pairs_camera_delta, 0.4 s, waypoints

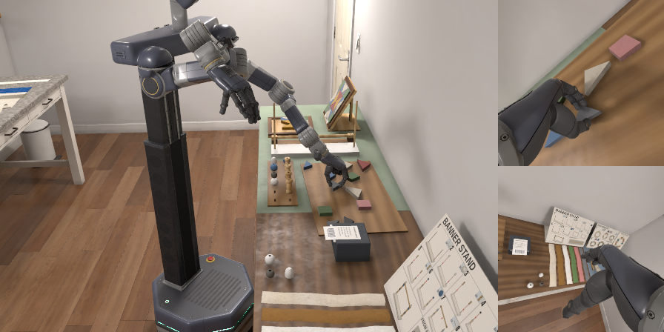R -27 -144 1317, 7 89 44, 80 21 -56, 96, tips 15 -12 123, 21 106 124, 4 106 125, -13 107 122, -28 104 102. L 358 73 1974, 4 89 46, -100 2 4, 23, tips 15 -28 124, 24 -66 125, 6 -66 125, -10 -40 62, -21 -39 56. Base. Camera 1009, -4 -89 -46

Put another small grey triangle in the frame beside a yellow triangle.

R: position x=+0 y=+0 z=+0 rotation rx=-0.1 ry=+0.0 rz=+0.0 thumb thumb_x=+0 thumb_y=+0 thumb_z=+0 | L: position x=+0 y=-14 z=-7 grip=-15 thumb thumb_x=+1 thumb_y=-10 thumb_z=-2 index index_x=-1 index_y=+7 index_z=-2 middle middle_x=+0 middle_y=+6 middle_z=-2 ring ring_x=+0 ring_y=+0 ring_z=-4 little little_x=+0 little_y=-1 little_z=-3 | base forward=+0 left=+0 turn_left=+0.0
